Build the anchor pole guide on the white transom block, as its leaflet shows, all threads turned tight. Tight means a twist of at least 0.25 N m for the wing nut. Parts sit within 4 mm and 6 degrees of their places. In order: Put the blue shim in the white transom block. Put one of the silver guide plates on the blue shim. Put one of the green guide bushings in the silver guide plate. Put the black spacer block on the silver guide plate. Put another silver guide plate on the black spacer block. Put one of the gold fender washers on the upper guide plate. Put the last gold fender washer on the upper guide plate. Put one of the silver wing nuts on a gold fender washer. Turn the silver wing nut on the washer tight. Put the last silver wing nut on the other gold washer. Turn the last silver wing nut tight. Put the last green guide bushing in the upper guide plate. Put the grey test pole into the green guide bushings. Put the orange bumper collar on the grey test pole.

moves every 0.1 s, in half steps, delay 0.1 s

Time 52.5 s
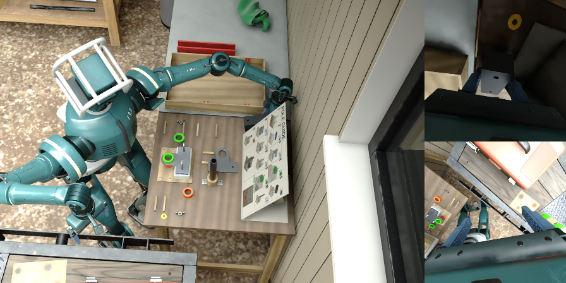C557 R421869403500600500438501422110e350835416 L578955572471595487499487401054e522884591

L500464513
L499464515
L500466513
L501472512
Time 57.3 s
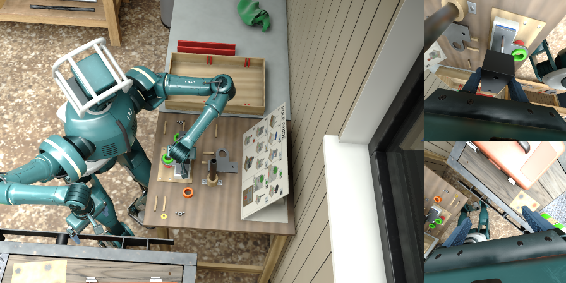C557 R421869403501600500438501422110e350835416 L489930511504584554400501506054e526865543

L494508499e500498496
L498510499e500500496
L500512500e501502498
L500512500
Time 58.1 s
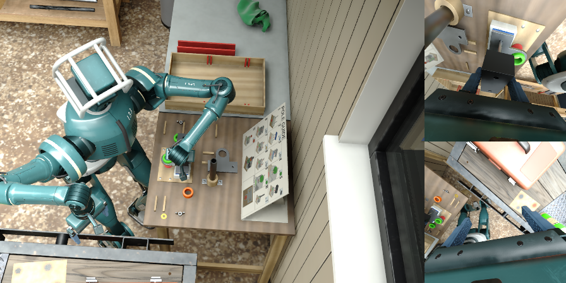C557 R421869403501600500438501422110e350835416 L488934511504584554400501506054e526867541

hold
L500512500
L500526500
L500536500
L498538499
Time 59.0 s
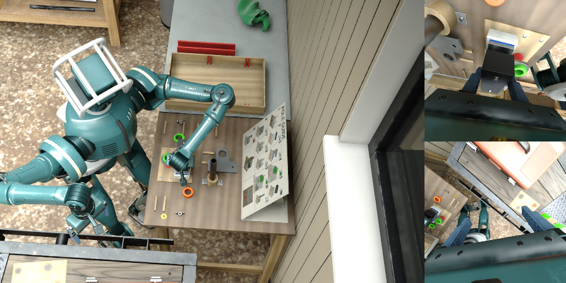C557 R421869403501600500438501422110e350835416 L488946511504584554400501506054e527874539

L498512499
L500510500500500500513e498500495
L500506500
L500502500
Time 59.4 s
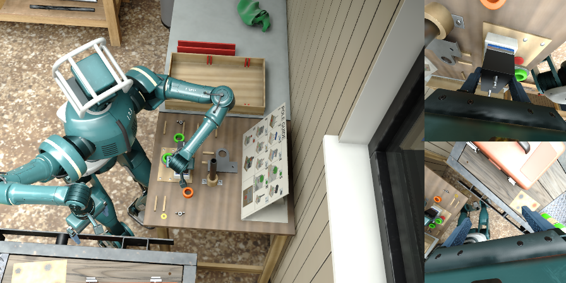C557 R421869403501600500438501422110e350835416 L488948511504584554400501506067e527875538

hold
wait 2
L500478500
L503454504499496497504
L512436515498476486500
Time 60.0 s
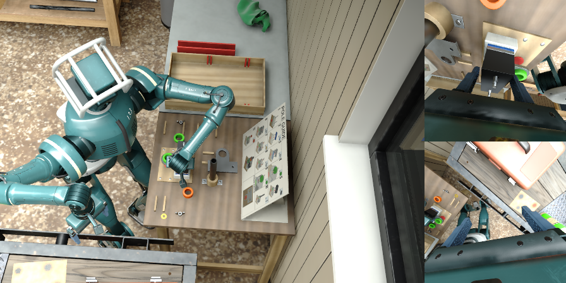C557 R421869403501600500438501422110e350835416 L488946511504584554400501506067e527873539

L520434531496452473500
L528448541494434463500e503454573
L533466546494426459500e499460576
L536478543494422459500e496470574
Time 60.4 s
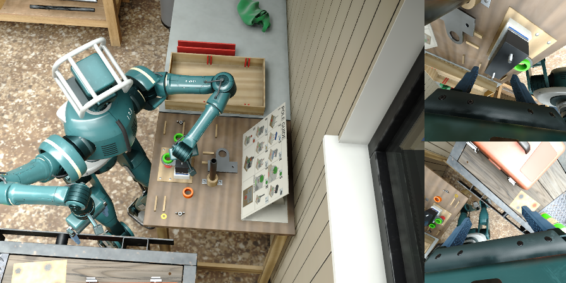C557 R421869403501600500438501422110e350835416 L493934517502586551407520470071e527863553

L537484537494420459500e495480571
L538488531497420458500e494486560
L540490527499420459500e491486552
L541494521498420461500
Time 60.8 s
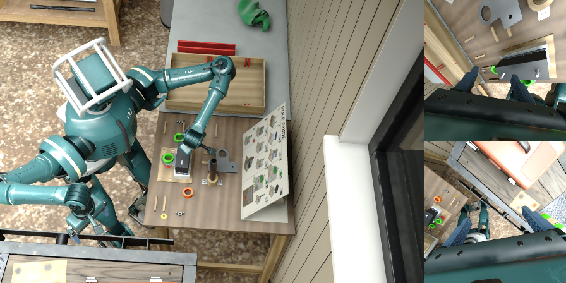C557 R421869403501600500438501422110e350835416 L500931525499588548448541425071e526860567

L544496516496420460500
L544500511498420461500
L545502509499418463500
L545508505499418463500e493496521
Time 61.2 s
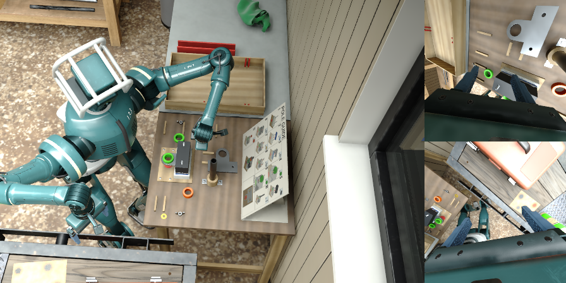C557 R421869403501600500438501422110e350835416 L509930528496589545510545411071e524860575

L546514503499418463500
L547520497500418464500
L549530492502416465500
L552544482502418465500e512526486
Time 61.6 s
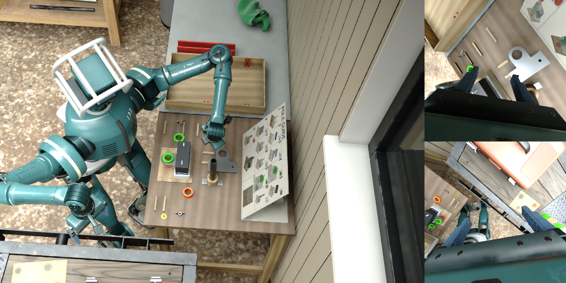C557 R421869403501600500438501422110e350835416 L519933528493591541568534435071e524861576

L552558473501418467500
L551570470500422469500e516544472
L545574474501430471500e516548470
L528566490502454483500e510538485
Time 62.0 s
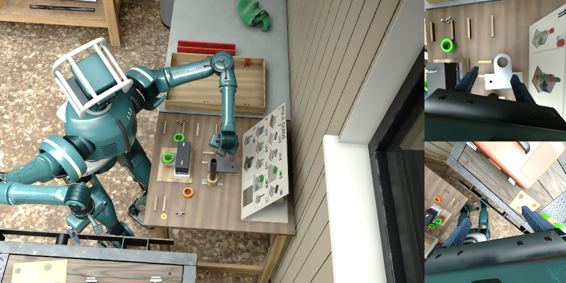C557 R421869403501600500438501422110e350835416 L530946523491592538598515486071e527869571

L510550503500480491500e505522496
L501528507
L498510504498500499500
hold
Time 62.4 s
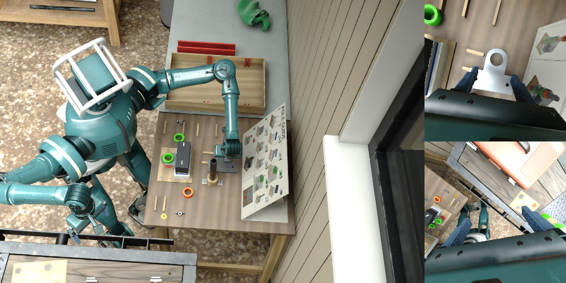C557 R421869403501600500438501422110e350835416 L532955523491592537600509500071e528872570

hold
L498506504
L499514506
L498520508
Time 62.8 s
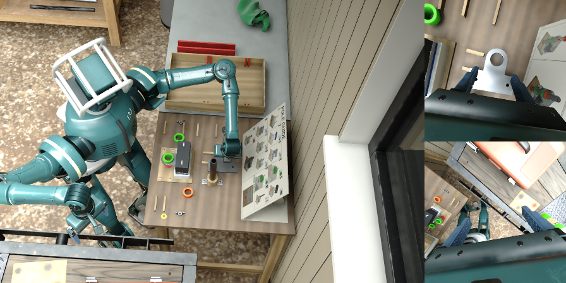C557 R421869403501600500438501422110e350835416 L532956523491592537600510500071e528873570

L498522508e501518507
L497524510e501520507
L499524511501500498500e501524507
L499522511e500516509
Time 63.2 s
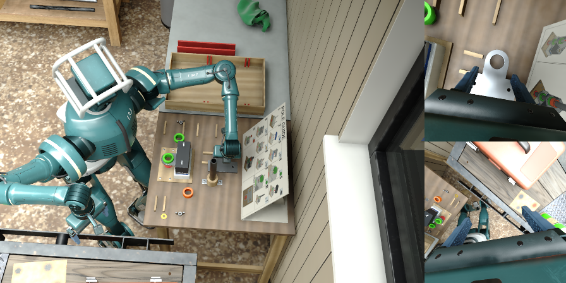C557 R421869403501600500438501422110e350835416 L532960525491592537600510500071e528877572

L498522508
L497518505
L498514504
L499510506
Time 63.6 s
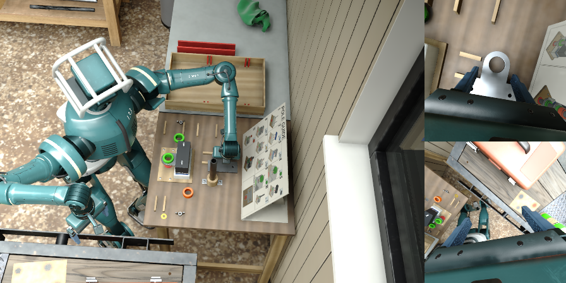C557 R421869403501600500438501422110e350835416 L531964527492592537600509500071e528879572

L499510506
hold
hold
L500500500
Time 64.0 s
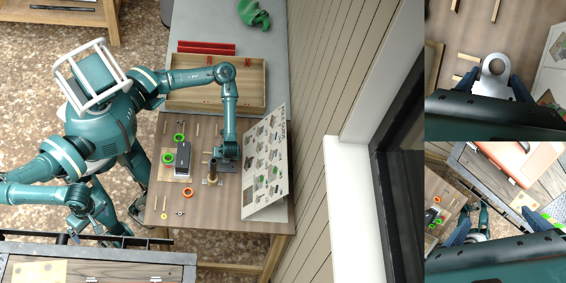C557 R421869403501600500438501422110e350835416 L531966528492592538600509500071e528879573

L500500500500500500476
hold
hold
hold
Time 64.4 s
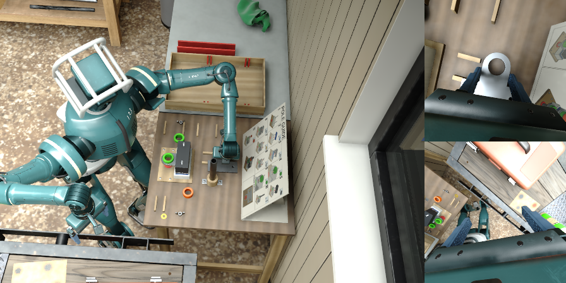C557 R421869403501600500438501422110e350835416 L531966528492592538600509500060e528879573

hold
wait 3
L500478500
L496456500500498500500
L480436499496486498500
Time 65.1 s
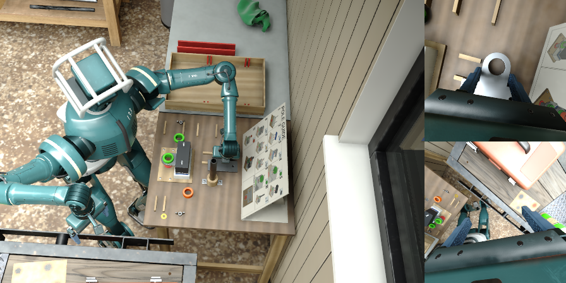C557 R421869403500600500438501422110e350835416 L531962528492592537600509501060e528878574

L460428500496470495500
L436418501495454493500
L421412500495444493500e482472545
L411410497496436494500e481470542
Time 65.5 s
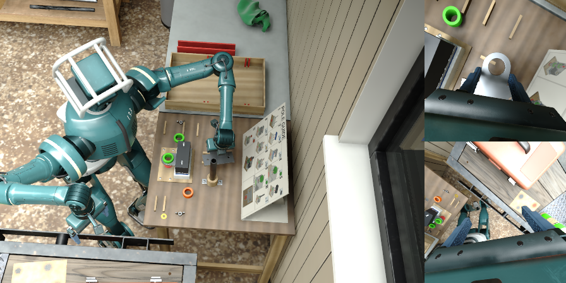C557 R421869403500600500438501422110e350835416 L519946528486594530595505530060e525872583

L408416491497432496500e483474534
L407430479499426497500e489478517
L409448467500422500500e496478500
L413474451502422501500
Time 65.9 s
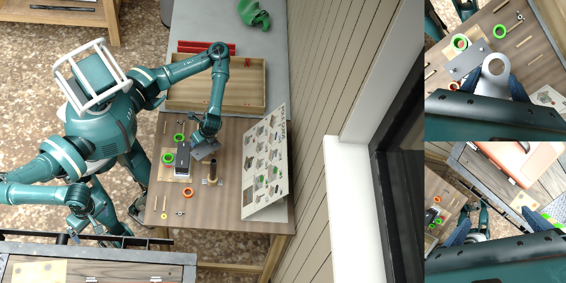C557 R421869403500600500438500422110e350835416 L500931524476595519568503573060e522867587

L418494437503422504500
L424510429505426507500
L433518429506432510500
L448518444505446507500e510490449
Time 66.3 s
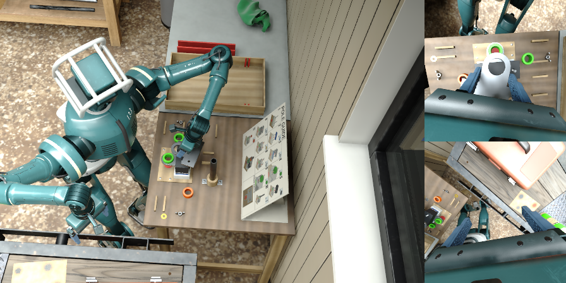C557 R421869403500600500438500422110e350835416 L484932511466594507523501597060e525865577

L465512459504462506500
L482506477501480503500
hold
hold
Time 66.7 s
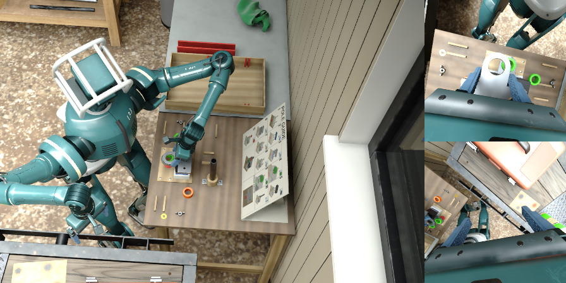C557 R421869403501600500438500422110e350835416 L480934506463593502505500600060e526864572

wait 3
L500498500
hold
hold
L497500514
L493502526
L492504534
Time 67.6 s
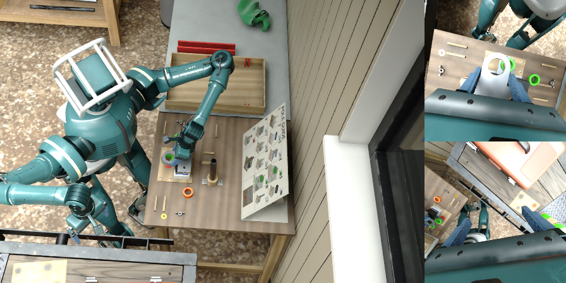C557 R421869403501600500438501422110e350835416 L479934508463593502505500600060e526864575

L492504534
L492502534
L492502532
L494504524
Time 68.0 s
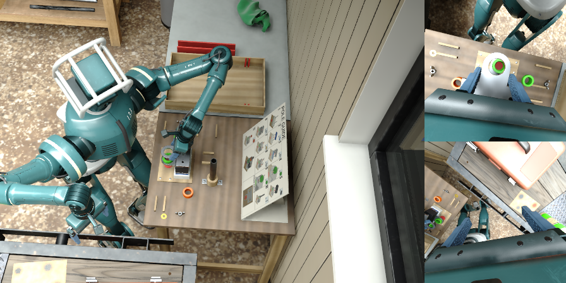C557 R421869403501600500438501422110e350835416 L477935515463593502505500600060e524866582

L496504516
L497506510
L497508505
L499512502
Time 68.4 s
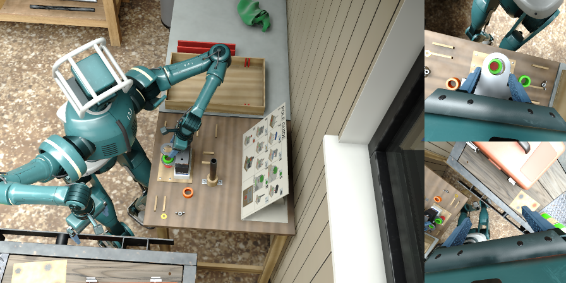C557 R421869403501600500438501422110e350835416 L477936518463593502505500600060e524868585

L500512500
L500512500
L500510500
L500506500
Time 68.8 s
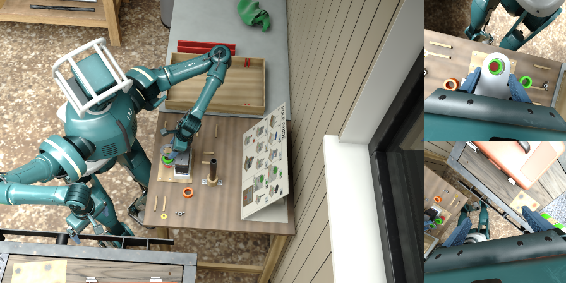C557 R421869403501600500438501422110e350835416 L477939518463593502505500600060e524869584

L500502500
hold
hold
L500504500
L500508500
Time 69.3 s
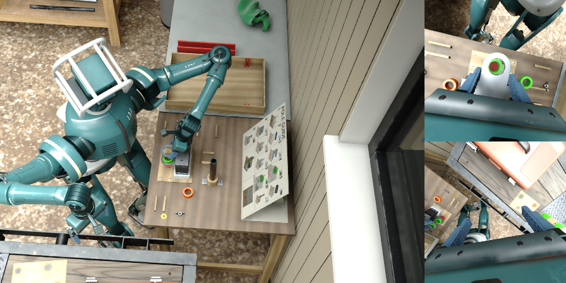C557 R421869403501600500438501422110e350835416 L477940518463593502505500600060e524869584

L500510500
L502510501
L502512501
L500512500500500500513
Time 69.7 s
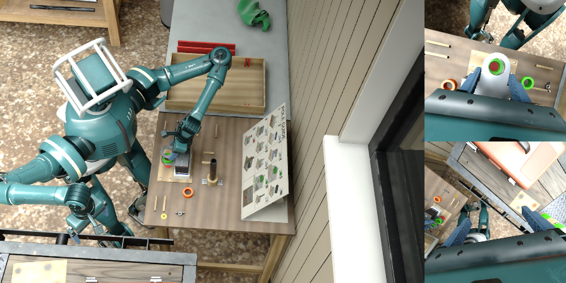C557 R421869403501600500438501422110e350835416 L477942518463593502505500600060e524870583

hold
hold
hold
hold
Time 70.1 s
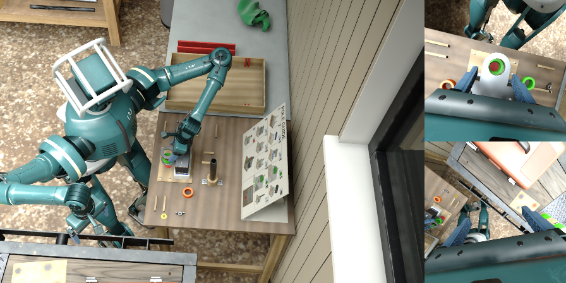C557 R421869403501600500438501422110e350835416 L477943518463593502505500600073e525870583

hold
L502480501e495486504
L510458507501496498466
L538452526505486496500
L570458547508474493500
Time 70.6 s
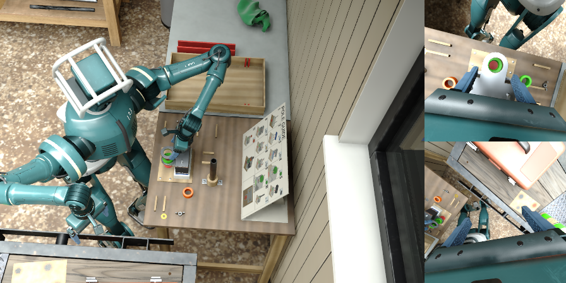C557 R421869403501600500438501422110e350835416 L480936520464593502501499600063e522868589

L591464560509468491500
L597468566509464491500
L600468567512462490500
L600470567512460490500
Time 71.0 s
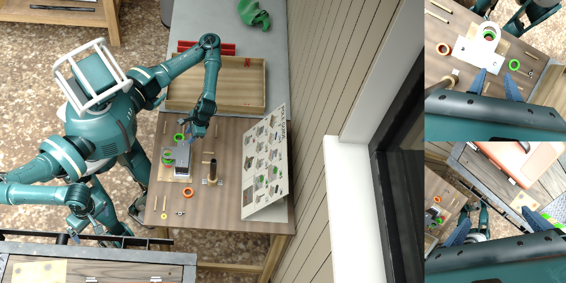C557 R421869403501600500438501422110e350835416 L499929533470595499476493597039e511876609

L603478566511456488500
L606488566511448488500
L610498566512440486500
L612510562510432485500
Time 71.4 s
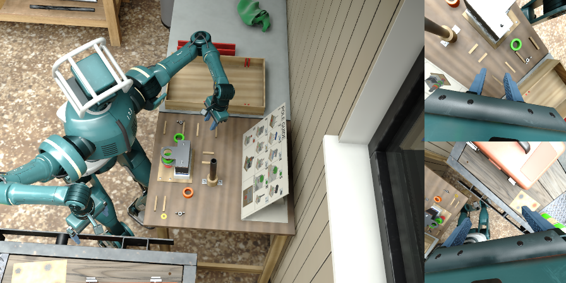C557 R421869403501600500438501422110e350835416 L521926546478597496442491581039e503883617

L610522557508426484500
L608530553507422486500
L605536549505420487500e490512506
L604538547501420485500e492510503
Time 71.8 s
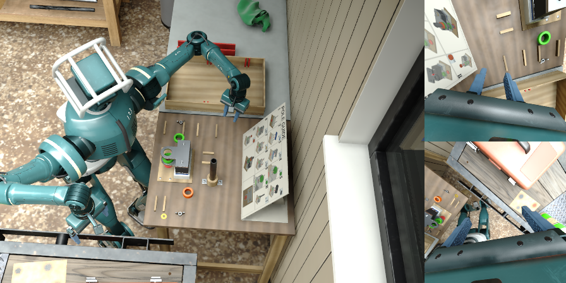C557 R421869403501600500438501422110e350835416 L543931557490599491408494539039e500886620

L604540547498418486500e497506501
L602538546496420487500e502500496
L602540546493420487500
L604540547490420488500
